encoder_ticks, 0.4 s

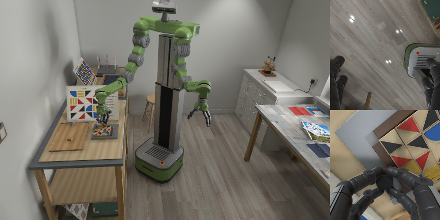R joints -2 26 10 53 146 107 142, 586 -180 59, 0 0 -100, 99 11 0, 3, tips 19 -10 147, 18 10 146, -18 10 147, -18 -10 147. L joints 52 -11 71 53 117 151 156, 347 533 244, 0 0 -100, 0 -100 0, 126, tips 18 74 147, 18 -74 147, -18 -74 147, -18 74 147. Torso joints 836. Base. Camera 1626 1038 1094, -74 -45 -50, -55 83 5
2026,2341,2161,2649,3706,3270,3659,3,19,-10,147,18,10,146,-18,10,147,-18,-10,147,2636,1926,2860,2654,3385,3765,3820,126,18,74,147,18,-74,147,-18,-74,147,-18,74,147,836,0,0,2048

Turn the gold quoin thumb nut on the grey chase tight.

2025,2332,2179,2643,3702,3275,3439,9,19,-12,146,18,12,146,-18,14,146,-18,-12,146,2636,1925,2860,2655,3385,3765,3820,126,18,74,147,18,-74,147,-18,-74,147,-18,74,147,836,0,0,2048
